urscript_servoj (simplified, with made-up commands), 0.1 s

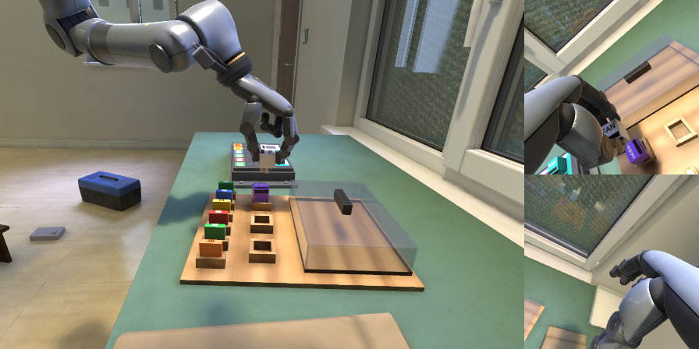R joints 104 48 -56 93 -102 99 -115, 505 20 1368, 0 0 -100, 100 0 0, 96, tips 17 -13 122, 29 106 124, 6 107 125, -18 107 121. L joints -20 40 -24 126 -2 -63 52, 425 266 898, 0 -1 -100, -98 -19 0, 21, tips 16 -28 123, 25 -65 125, 6 -66 124, -13 -42 57. Torso joints 774. Camera 476 -239 1054, -11 93 -36, 99 13 5
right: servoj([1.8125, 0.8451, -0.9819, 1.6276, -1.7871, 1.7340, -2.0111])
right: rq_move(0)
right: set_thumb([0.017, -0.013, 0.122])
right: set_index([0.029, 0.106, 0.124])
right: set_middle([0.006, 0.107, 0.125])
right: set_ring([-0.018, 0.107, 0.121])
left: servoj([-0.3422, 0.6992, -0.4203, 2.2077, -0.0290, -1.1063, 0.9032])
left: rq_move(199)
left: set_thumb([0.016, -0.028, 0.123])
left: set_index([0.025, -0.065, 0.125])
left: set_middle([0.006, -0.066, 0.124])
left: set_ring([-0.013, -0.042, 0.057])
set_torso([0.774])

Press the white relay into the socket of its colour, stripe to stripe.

right: servoj([1.8115, 0.8449, -0.9832, 1.6291, -1.7883, 1.7332, -2.0100])
left: servoj([-0.4124, 0.7783, -0.3002, 2.1919, 0.0837, -1.0123, 0.8690])
left: rq_move(238)
left: set_thumb([0.025, -0.076, 0.095])
left: set_index([0.023, -0.036, 0.112])
left: set_middle([0.006, -0.040, 0.111])
left: set_ring([-0.013, -0.041, 0.058])
